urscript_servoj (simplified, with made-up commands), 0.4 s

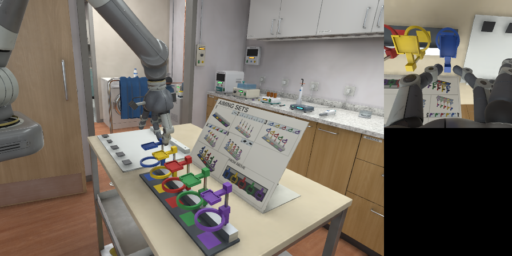R joints 52 19 23 118 -18 44 -112, 483 -242 155, 12 0 -99, 26 96 3, 23, tips 0 -24 176, 30 122 160, 0 22 178, -30 114 166. Torso joints 785. Base. Camera -36 -833 431, 72 63 -29, 67 -74 5
servoj([0.9079, 0.3354, 0.4001, 2.0660, -0.3078, 0.7652, -1.9531])
rq_move(217)
set_thumb([0.000, -0.024, 0.176])
set_index([0.030, 0.122, 0.160])
set_middle([0.000, 0.022, 0.178])
set_ring([-0.030, 0.114, 0.166])
set_torso([0.785])
set_base([0.000, 0.000, 0.0000])

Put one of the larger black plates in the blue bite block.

servoj([0.9214, 0.2873, 0.4123, 2.0436, -0.3003, 0.8442, -1.9972])
rq_move(214)
set_index([0.030, 0.126, 0.156])
set_middle([0.000, 0.023, 0.178])
set_ring([-0.030, 0.126, 0.156])
set_base([0.000, 0.000, -0.0001])
